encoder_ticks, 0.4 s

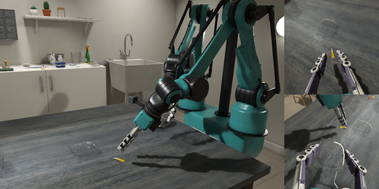R joints -29 -6 134 -1 56 2, 419 31 124, 49 26 -83, 46 -89 0, 82. L joints 2 27 138 29 71 120, 600 84 72, 35 -45 -82, -79 -61 0, 35. Torso joints 17. Camera 935 721 446, -51 -82 -26, -85 52 2
1720,1981,3573,2038,2689,2067,82,2075,2359,3623,2382,2850,3416,35,17

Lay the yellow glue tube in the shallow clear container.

1719,1980,3571,2037,2689,2068,79,2055,2440,3685,2378,2844,3430,27,17
